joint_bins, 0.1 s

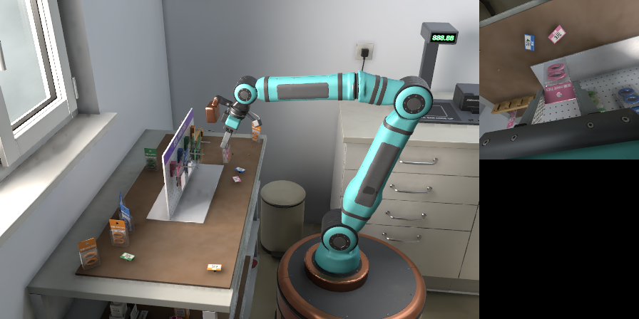R joints -3 -22 118 -1 63 1, 509 17 993, 37 0 -93, -3 100 -2, 49. Camera 76 1535 1768, 21 -85 -48, -97 -24 -1

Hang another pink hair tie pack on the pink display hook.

115 129 126 126 130 139 108
